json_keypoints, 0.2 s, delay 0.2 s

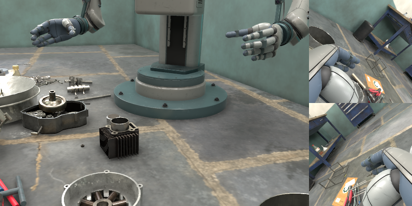R 547 -183 338, 83 51 -23, 51 -86 -4, 93, tips 15 -10 122, 21 103 119, 4 105 123, -13 105 119, -28 101 98. L 488 358 355, 46 -88 -14, -88 -47 3, 93, tips 15 10 122, 21 -103 119, 4 -105 123, -13 -106 119, -28 -102 98. Camera 1218 459 420, -87 -38 -32, -41 91 2
{"right": {"points": [447.2, -244.1, 364.7, 517.8, -134.7, 339.8, 576.0, -231.6, 335.7], "thumb": [14.8, -9.7, 122.0], "index": [21.3, 103.4, 119.1], "middle": [3.9, 105.1, 122.9], "ring": [-12.6, 105.3, 119.5], "little": [-28.4, 101.5, 98.4]}, "left": {"points": [432.5, 463.3, 371.7, 437.7, 331.6, 356.6, 537.6, 384.6, 352.8], "thumb": [15.0, 9.7, 122.0], "index": [21.3, -103.4, 119.1], "middle": [4.0, -104.9, 122.9], "ring": [-12.6, -105.6, 119.4], "little": [-28.3, -101.5, 98.4]}}

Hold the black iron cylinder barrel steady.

{"right": {"points": [447.2, -244.0, 355.7, 517.9, -134.6, 330.8, 576.0, -231.5, 326.7]}, "left": {"points": [432.5, 463.3, 362.8, 437.8, 331.6, 347.7, 537.6, 384.6, 343.9]}}
